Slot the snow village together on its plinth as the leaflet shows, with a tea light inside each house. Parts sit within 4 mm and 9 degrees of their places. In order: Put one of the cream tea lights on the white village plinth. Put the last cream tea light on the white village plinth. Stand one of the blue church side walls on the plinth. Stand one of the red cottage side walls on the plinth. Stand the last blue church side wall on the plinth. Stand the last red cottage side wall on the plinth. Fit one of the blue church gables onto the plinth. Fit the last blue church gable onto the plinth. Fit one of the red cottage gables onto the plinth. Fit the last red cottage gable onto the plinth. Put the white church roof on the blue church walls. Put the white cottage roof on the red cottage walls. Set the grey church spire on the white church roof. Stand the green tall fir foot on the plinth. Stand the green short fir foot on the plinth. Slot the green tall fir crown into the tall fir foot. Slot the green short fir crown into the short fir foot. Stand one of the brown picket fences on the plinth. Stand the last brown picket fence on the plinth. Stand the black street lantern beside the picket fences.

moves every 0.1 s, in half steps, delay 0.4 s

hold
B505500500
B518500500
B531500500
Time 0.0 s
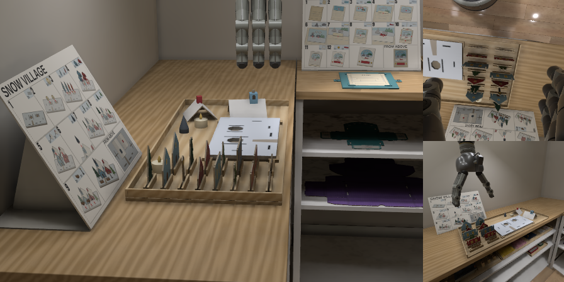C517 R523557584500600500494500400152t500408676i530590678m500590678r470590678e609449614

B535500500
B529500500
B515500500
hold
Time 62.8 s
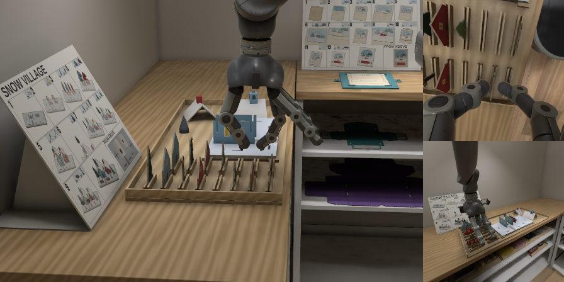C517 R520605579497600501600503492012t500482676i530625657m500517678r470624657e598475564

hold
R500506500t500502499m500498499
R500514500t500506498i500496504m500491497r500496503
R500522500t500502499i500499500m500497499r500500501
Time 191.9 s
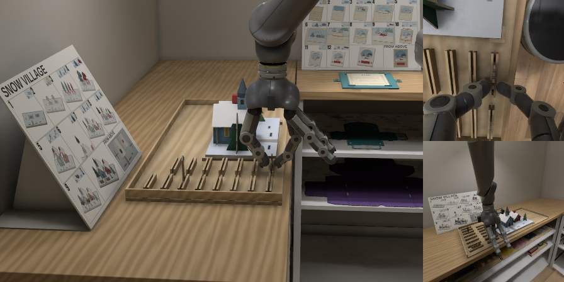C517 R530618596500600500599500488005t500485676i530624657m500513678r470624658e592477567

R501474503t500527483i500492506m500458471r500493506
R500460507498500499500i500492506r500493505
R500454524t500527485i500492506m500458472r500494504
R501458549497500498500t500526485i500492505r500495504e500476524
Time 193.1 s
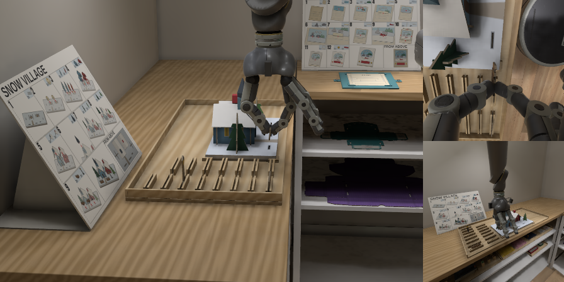C517 R531605618502600496599498488000t500490675i530603672m500509677r470605672e587469581

R501514503
Rr500497501
R500502500
hold
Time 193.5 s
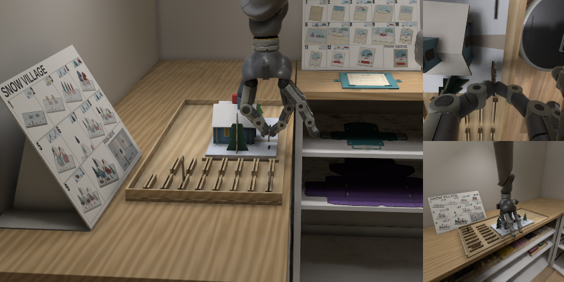C517 R531611627504600494599496489000t500490675i530595676m500509677r470598675e580472584

hold
R498504499
R498508499501500498500
R498508499
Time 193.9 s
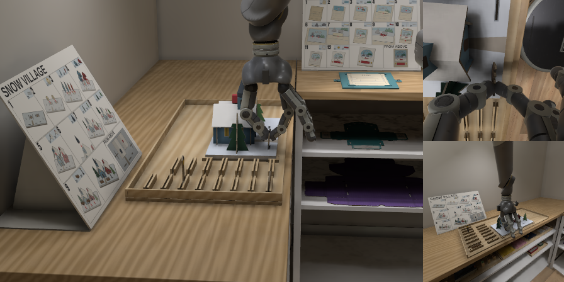C517 R531613627504600495599496489000t500490675i530594676m500509677r470595676e580473584

R500506500
R502504501
hold
R503502499
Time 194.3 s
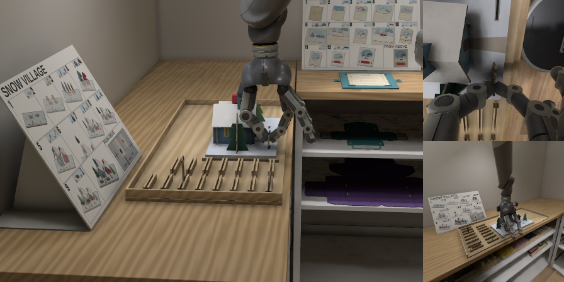C517 R531614627504600495599495489000t500490675i530594676m500509677r470595676e579474584

R503504499
R502504501501500498500
R499504502504500498500
R498504499506500499500
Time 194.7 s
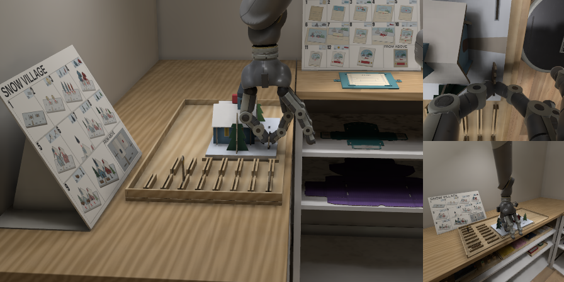C517 R531614627504600495599495489000t500490675i530594676m500509677r470595676e579474584

R499504497504500501500
R498506499504500501500
R498508499504500501500
R498506499503500499500
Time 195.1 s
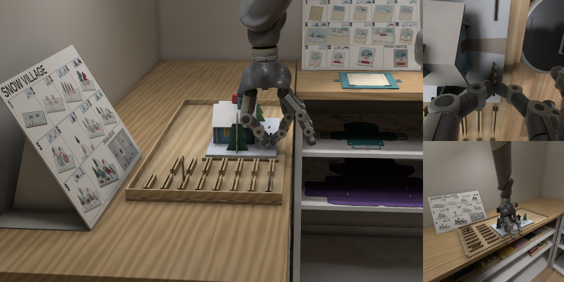C517 R531615627505600497599494488000t500490675i530594676m500509677r470595676e579476582

hold
R500502500
hold
Rt500520490m500466480
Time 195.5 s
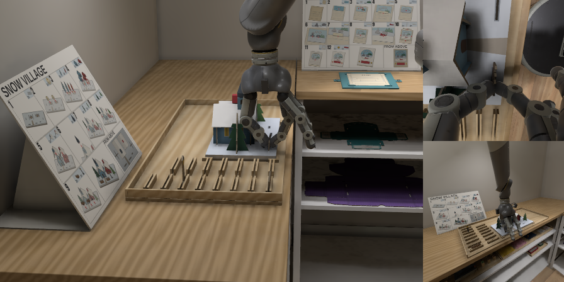C517 R531616627505600500599495488000t500490674i530594676m500509677r470595676e579477580

R501502498500500507500t500507497m500488495
R501502498501500513500t500499500m500501500
R503500499503500514500t500498500m500502500
R503502499502500511500t500497500m500502500
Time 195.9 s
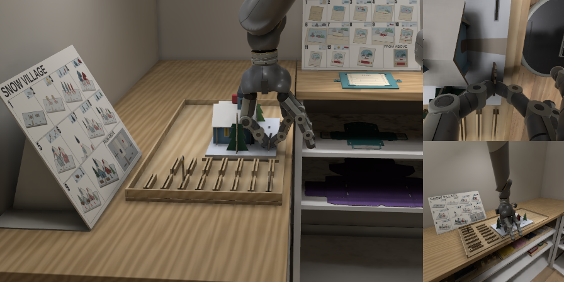C517 R531617627505600500599495488000t500490675i530594676m500509677r470595676e579477580

Rt500496500m500503500
R500500500t500493500i500514493m500505500r500514493
R500498500i500517491m500504500r500517491
Rt500496501i500517490r500521488
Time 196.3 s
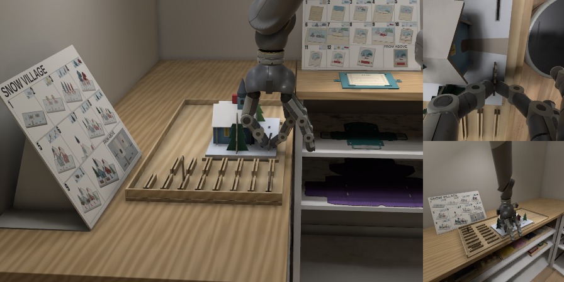C517 R531617627497600502599504488001t500488675i530594676m500512678r470595676e582474580

Ri500516489r500517488
Ri500514490r500512490
R500498500i500510492
R500490500i500505495
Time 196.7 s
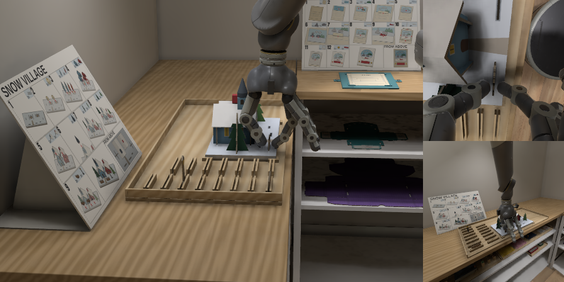C517 R531617627496600502599504488012t500482675i530610668m500517678r470611668e582474580

R501480496r500505496
R499470480
R497466462
R496468439i500501500r500504496
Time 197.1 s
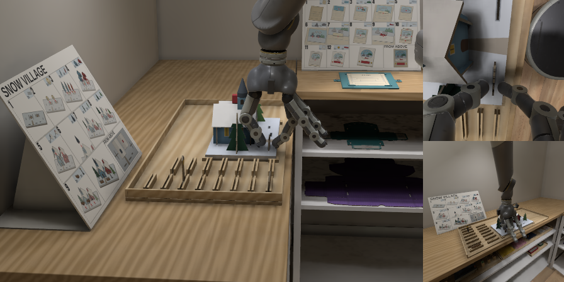C517 R531616627496600502599504488013t500481676i530623659m500517678r470618663e583473580

R494472421499500497500
R494480409e541502461
R493486401499500497500r500504496e540506459
R494490399r500503497e536508464
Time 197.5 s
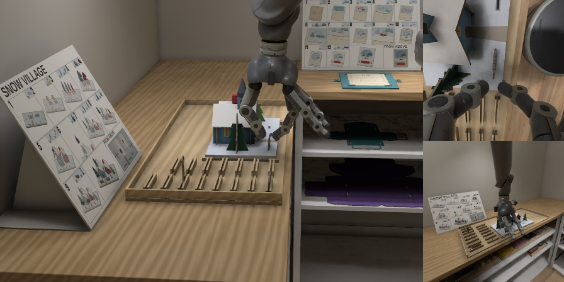C517 R531609619496600501599504488013t500481676i530625657m500517678r470623659e590469576

R493492401498500496500e530512467
R494500406
R494508413r500503497
R496518434498498499500
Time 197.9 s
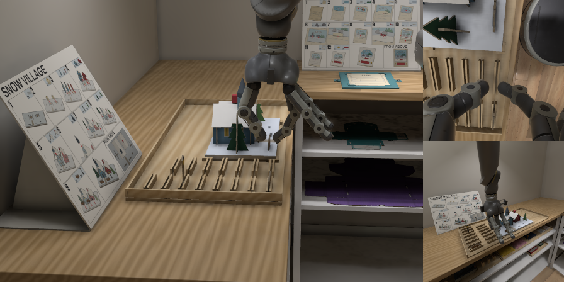C517 R529605597498600501599503488013t500481676i530625657m500517678r470621660e599470568

R497524452r500503497
R497526476498500499500r500503497
R498522492r500503497
Rr500503497
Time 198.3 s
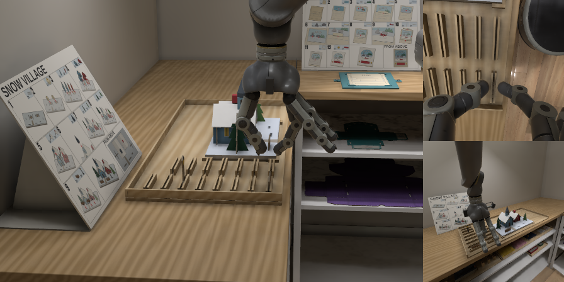C517 R528607579499600501599501488013t500481676i530625657m500517678r470619662e603474562

Rr500503497
R502500501
Rr500505496
Rt500501500m500499500r500509492
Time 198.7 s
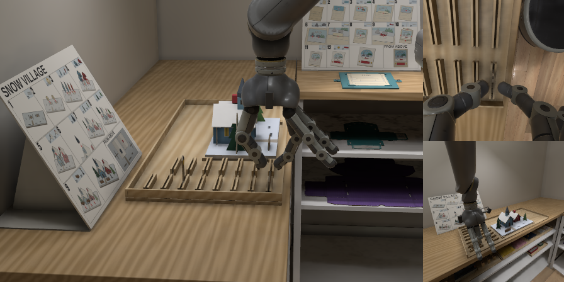C517 R528611576500600501599500488013t500481676i530625657m500517678r470617664e601478560

R500506500t500504499i500499501m500494498r500508493
R500514500t500501500i500500499m500499500r500507494
R500522500t500505499i500499501m500493498r500504496
R500524500t500500501i500501499m500501501r500505496
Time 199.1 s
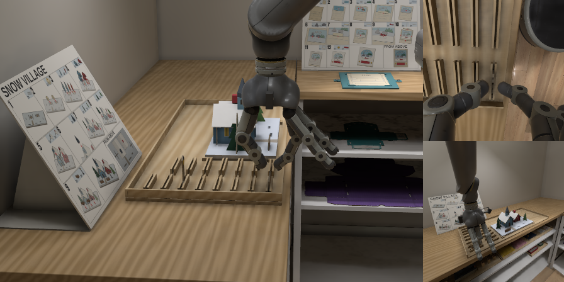C517 R528611576500600500599500488012t500481676i530625657m500517678r470618663e601477560

R502520501i500504497
R502514501t500498500i500503497m500503501
R500508500t500499500i500501499
hold
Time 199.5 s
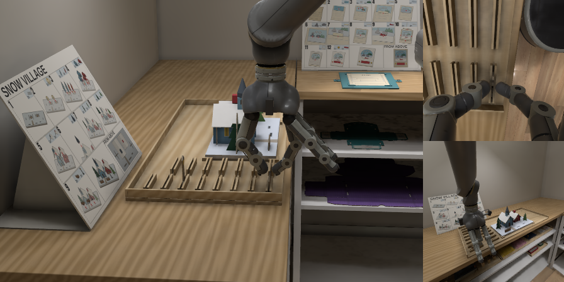C517 R528615576500600500599500488004t500484675i530622659m500512677r470623658e600480559

hold
hold
Rt500505500m500495500
hold
